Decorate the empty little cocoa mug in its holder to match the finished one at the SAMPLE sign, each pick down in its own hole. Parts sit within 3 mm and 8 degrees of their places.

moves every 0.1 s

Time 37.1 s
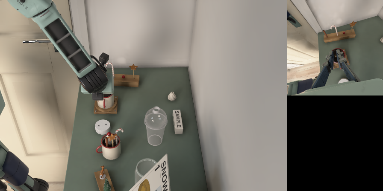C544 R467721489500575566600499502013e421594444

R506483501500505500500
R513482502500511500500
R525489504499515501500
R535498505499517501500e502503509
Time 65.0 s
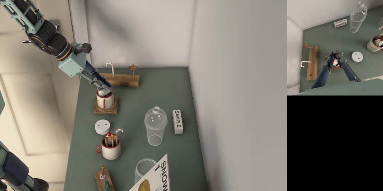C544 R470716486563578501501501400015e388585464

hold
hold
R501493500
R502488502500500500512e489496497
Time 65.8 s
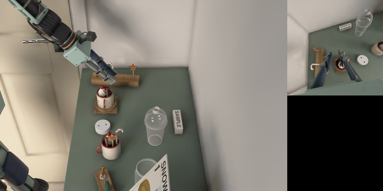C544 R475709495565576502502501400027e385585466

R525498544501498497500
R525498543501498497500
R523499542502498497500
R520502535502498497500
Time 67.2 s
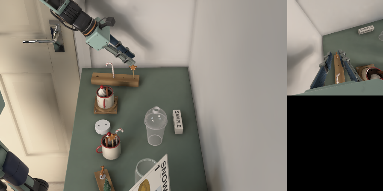C544 R489711521569572507506503400027e393596481

R501503500
R502507500500500499500
R504511500
R504514500501499498500
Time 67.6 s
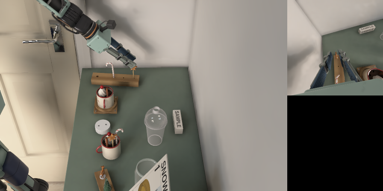C544 R490715521569572507506504400027e393598483

R504513500
R502509501
R502505500
R502504500
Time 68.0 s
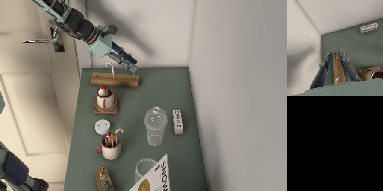C544 R491718521570571508507504400027e392602488

hold
hold
hold
R500500500500500500473
hold
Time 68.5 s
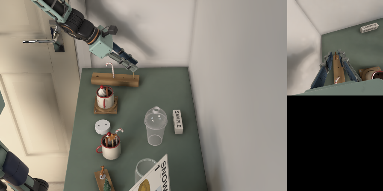C544 R492719521570571508507504400019e392602488

hold
hold
hold
hold
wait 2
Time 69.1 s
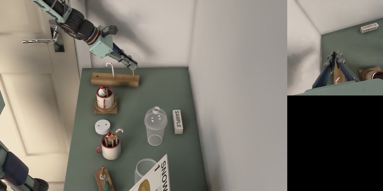C544 R492719521570571508507504400005e392602488

R499494499
R499487499
R499482499
R500480499500499500500
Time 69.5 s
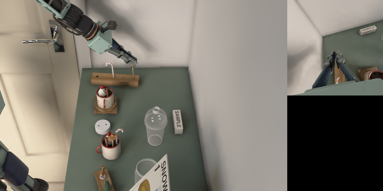C544 R491713521570571508507504400005e392599484

R499483498500493500500
R498488495500488500500
R495493491499486500500
R494495490499486501500
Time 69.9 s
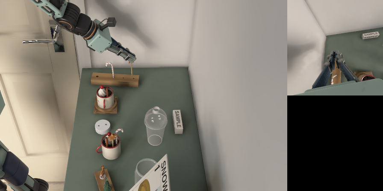C544 R490708518568571519524503403005e392593477

R494495489500484501500
R493495487500482501500
R492494487500481500500
R492494488500482500500
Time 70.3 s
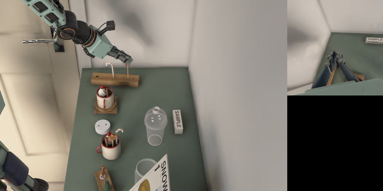C544 R487706512561571536548503412005e402587456

R492494488500483501500
R492495488499483501500
R492496488499483500500
R492496489500484500500
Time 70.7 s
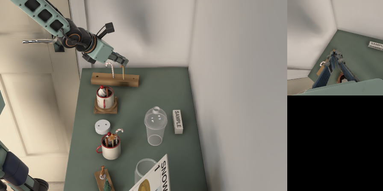C544 R483703507551572548568501427005e408585437

R493496489500484501500
R493496488500483501500
R493496486500482500500
R493495486500482500500
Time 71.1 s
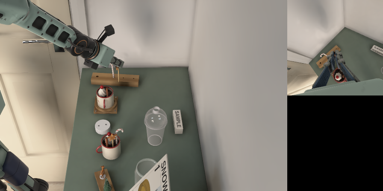C544 R480702501537573558584501446005e414590412

R492494486501482500500
R492494486501481499500
R493494485500481499500
R492495486500481500500
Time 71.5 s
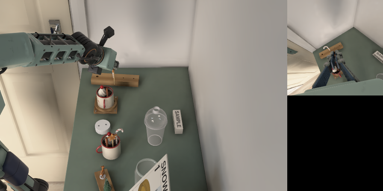C544 R476699494521573566595500470005e419606385

R492497487500481500500
R493500488500482500500
R494503491500483500500
R496505495500487500500
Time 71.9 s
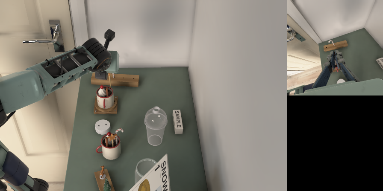C544 R474699489503573569600499496005e424624371

R498507499500492500500
R499507501
R500504501
R500501500
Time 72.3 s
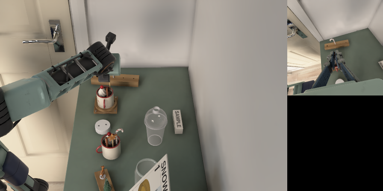C544 R473701489500573569600499501005e426629370

hold
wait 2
R500500500500499500500
hold
hold
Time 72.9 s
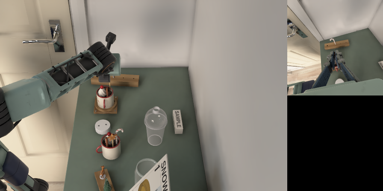C544 R473701489500573569600499501005e426629370

hold
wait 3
R499503499
R499507499
R500508499
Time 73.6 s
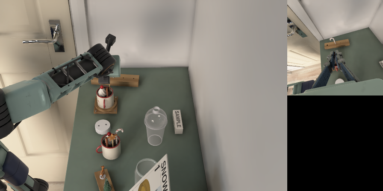C544 R473703489500573569600499501005e426630370

R500507500
R500506500
R500504500
R500503500
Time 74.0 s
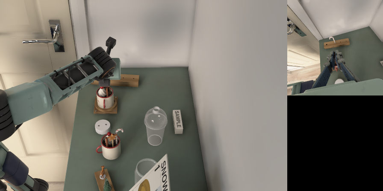C544 R473705489500573569600499501005e427631370

R500503500
hold
hold
hold
R500506500
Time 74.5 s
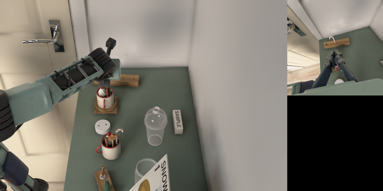C544 R473706489500573569600499501005e427631370

R500512500499500501500
R500514500
R501513500499500500500
R500509500
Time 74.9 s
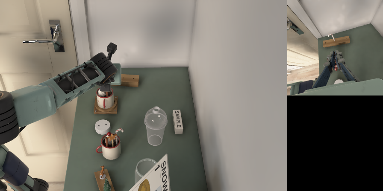C544 R473711489499573568600500502005e429633371

R500505500
hold
hold
hold
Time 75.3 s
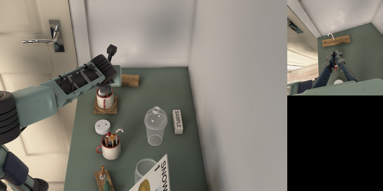C544 R473712489499573568600500501005e429633371

R500500500500500500510
R500500500500500500507
hold
hold
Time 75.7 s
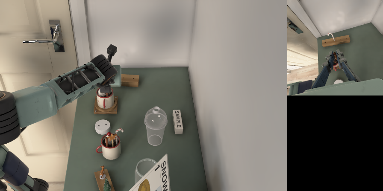C544 R473712489499573568600500501013e429633371

hold
hold
R500495500
R500489500500500500519
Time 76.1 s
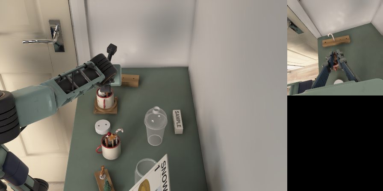C544 R473711489499573568600500501013e429632371

R500484501499498500500
R500483503498494500500
R500488509496489499500
R499494514495485499500
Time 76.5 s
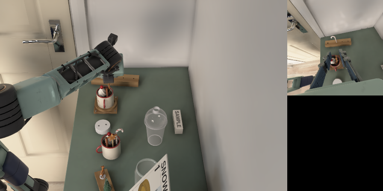C544 R473705491492576564599499513032e430631374

R499498519495484499500
R500500521495483499500
R499501522495483498500
R499502522496484498500
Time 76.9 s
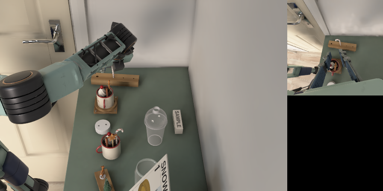C544 R473705500478581554592499538032e441633387

R499501521496484498500
R500501521496484497500
R500501522496483497500
R500502522496483496500
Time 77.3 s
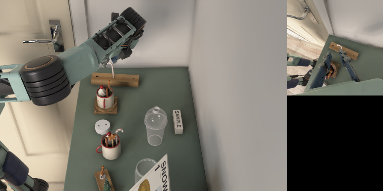C544 R472705510469585543580499561032e448636402

R500502522496484496500
R499501521496484496500
R500501521496484496500
R500503520497484495500
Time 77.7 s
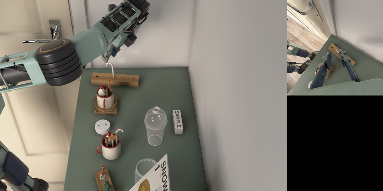C544 R472706519465589530562498578032e452637420

R500505516498485495500e504507530
R500506511498487496500e504510525
R500507507499491498500e502507516
R500507503500496499500
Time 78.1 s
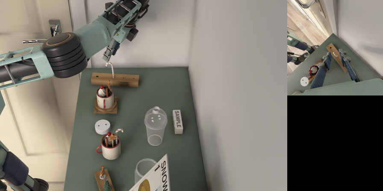C544 R472709524465591522548498588032e454640431

R499505500500499499500
hold
R500500500
hold
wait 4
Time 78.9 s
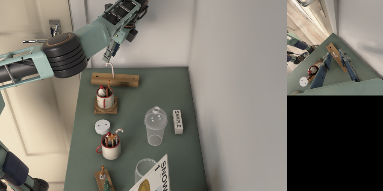C544 R472709523465591522548497588032e454641431

R499503500
R498507501
R498512502
R497514502
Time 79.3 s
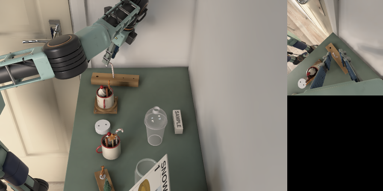C544 R471713524465591522548497588032e454642431

R497513501
R498509501
R499506500
R499504500
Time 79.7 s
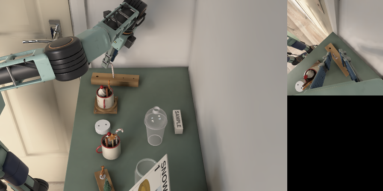C544 R470717524465591522548497588032e454643431

hold
hold
R500500500500500500468
hold
hold
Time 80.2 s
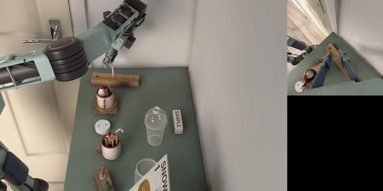C544 R470717524465591522548497588024e455643431

hold
hold
hold
hold
hold
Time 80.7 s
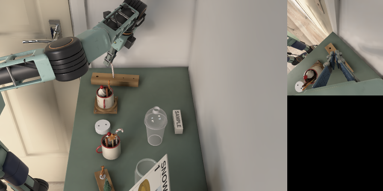C544 R470717524465591522548497588005e455643431

R500494500
R499488500
R499482500
R499480500500501500500
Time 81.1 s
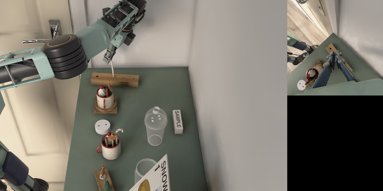C544 R470713524465591522548497588005e454641431

R499482497500506501500
R500487494500512501500e497492482
R501489489501516501500
R500491485501517501500
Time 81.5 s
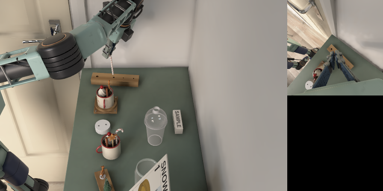C544 R470706522469591527561497579005e452636424

R500491483500517502500
R500491482500518502500
R501492481500518501500
R500492481501518501500
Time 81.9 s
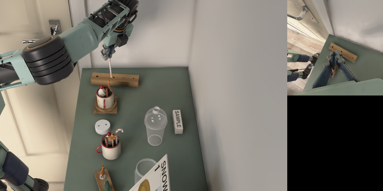C544 R470703515474590534578498563005e448629411

R501492481501518501500
R501492481500517501500
R501492481500517501500e483484477
R501493482500518501500e481483478
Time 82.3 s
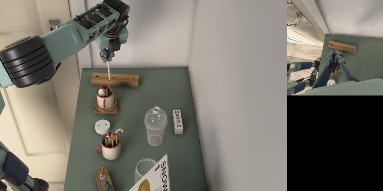C544 R470699506485590541593499536005e440621400

R501494482501518501500e480482481
R500495483501517501500e479481483
R500498486500516501500e481483488
R501502490500514501500
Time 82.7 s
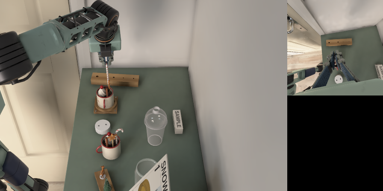C544 R471697498496589545599500510005e432613393

R501506495500509500500
R501507498500504500500
R500505500500502500500
hold
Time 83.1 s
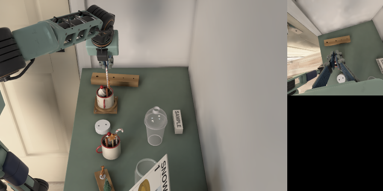C544 R471700497499589545600500501005e430611392

hold
hold
hold
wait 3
R500503500
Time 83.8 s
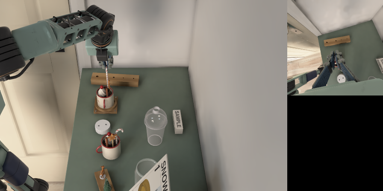C544 R471700497500589545600500501005e430611392

R499506500
R499508500
R500508499
R500506499
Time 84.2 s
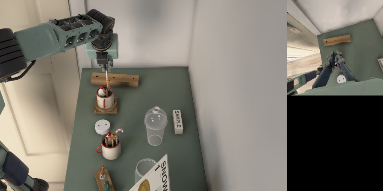C544 R471703497500589545600500501005e430612393

R500503500
R500502500
R500503500
hold
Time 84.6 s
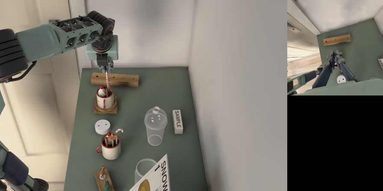C544 R471704497500589545600500501005e431612393

hold
hold
R500506500
R500512500
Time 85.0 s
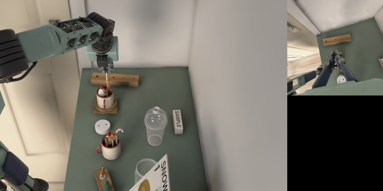C544 R471706497500589545600500501005e431612393

R500514500
R500513500
R500509500
R500505500
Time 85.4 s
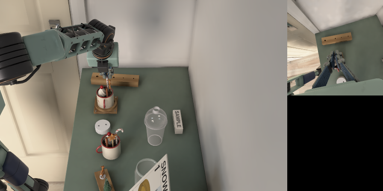C544 R471711497499589545600500501005e433614394

hold
hold
hold
hold
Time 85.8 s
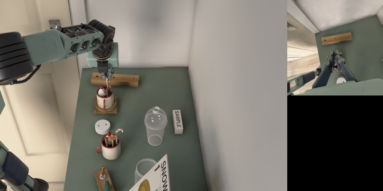C544 R471711497500589545600500501005e433614394

R500500500500500500510
R500500500500500500507
hold
hold
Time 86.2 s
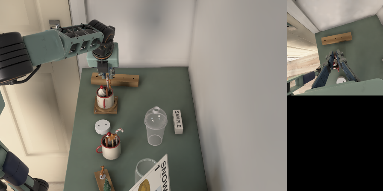C544 R471711497500589545600500501013e433614394

hold
hold
R500494500
R500487500500500500540
R500476498500500500540
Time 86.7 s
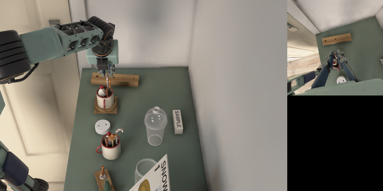C544 R471707497500589545600500501020e432613393

R500467495500500500540e489492492
R500462492500500500540
R500464491500500500531
R500474493
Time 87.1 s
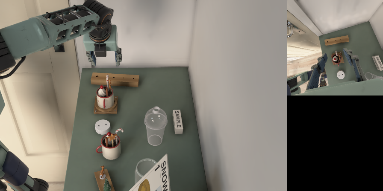C544 R471691493500589545600499501069e426608390

R500484495
R500492498
hold
hold
